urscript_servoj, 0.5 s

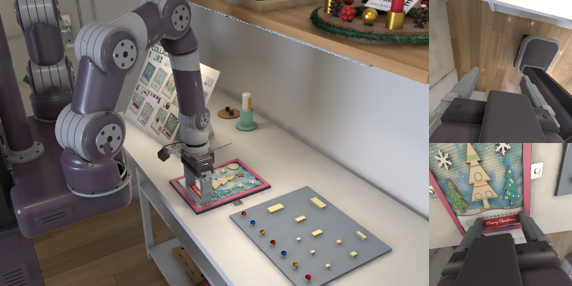R joints -22 25 41 106 0 8 22, 339 -74 807, 0 0 -100, 1 -100 0, 81. L joints 79 6 34 121 0 19 -80, 109 448 901, 0 -1 -100, 0 -100 1, 94. Torso joints 692. Base. Camera -91 -960 1495, 42 77 -48, 87 -49 -3
servoj([-0.3872, 0.4344, 0.7113, 1.8473, 0.0030, 0.1468, 0.3760]) # right
rq_move(36) # right
servoj([1.3857, 0.1079, 0.6011, 2.1124, 0.0068, 0.3287, -1.3921]) # left
rq_move(0) # left
set_torso([0.692])
set_base([0.000, 0.000, 0.0000])

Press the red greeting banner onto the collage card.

servoj([-0.3873, 0.4164, 0.7043, 1.8590, -0.0025, 0.1610, 0.3815]) # right
rq_move(0) # right
set_base([0.000, 0.000, 0.0001])
